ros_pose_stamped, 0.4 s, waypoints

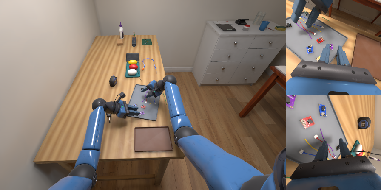R 749 -152 55, 44 50 -74, 52 54 67, 38. L 610 -69 54, 10 -84 -53, -99 -12 1, 26. Camera 110 -15 707, 69 -13 -72, -18 -98 0
right_pose: {position: {x: 0.7495, y: -0.1522, z: 0.0546}, orientation: {x: 0.344, y: 0.868, z: 0.338, w: 0.120}}
right_gripper: {position: 0.0379}
left_pose: {position: {x: 0.6105, y: -0.0685, z: 0.0537}, orientation: {x: 0.657, y: -0.578, z: 0.361, w: 0.323}}
left_gripper: {position: 0.0259}

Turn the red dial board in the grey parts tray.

right_pose: {position: {x: 0.7243, y: -0.1502, z: 0.0549}, orientation: {x: -0.042, y: 0.960, z: 0.201, w: 0.189}}
left_pose: {position: {x: 0.6105, y: -0.0684, z: 0.0537}, orientation: {x: 0.657, y: -0.577, z: 0.362, w: 0.323}}
